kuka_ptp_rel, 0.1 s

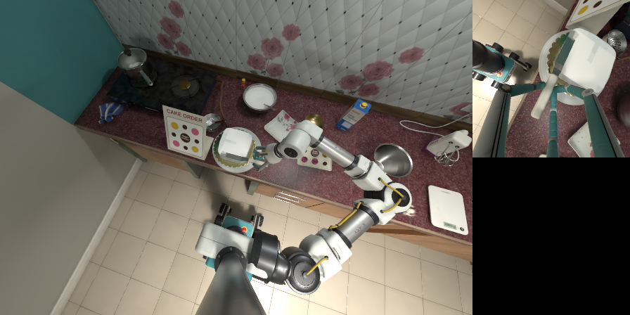R joints 98 43 -81 117 -79 77 -105, 420 16 163, 3 39 -92, 100 -1 2, 11, tips 0 -19 199, 4 8 198, -3 8 198. Torso joints 280. Base. Camera 114 11 959, 34 12 -93, 32 -95 0

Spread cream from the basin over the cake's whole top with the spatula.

PTP_REL {A1 -0.33, A2 0.73, A3 0.13, A4 -0.88, A5 0.24, A6 0.27, A7 -1.66}
GRIP(73.6)
